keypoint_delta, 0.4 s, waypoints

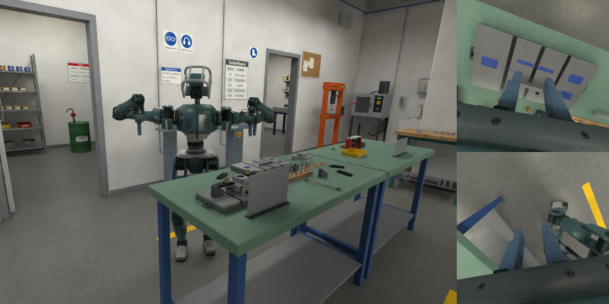R -548 279 1634, 0 100 0, -36 0 93, 26. L 167 277 1720, 1 100 0, 68 0 73, 33. Base. Camera 502, 1 23 97, 100 -3 0

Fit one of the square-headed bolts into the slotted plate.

R500500500 L500500500499500501499500501 B504508485
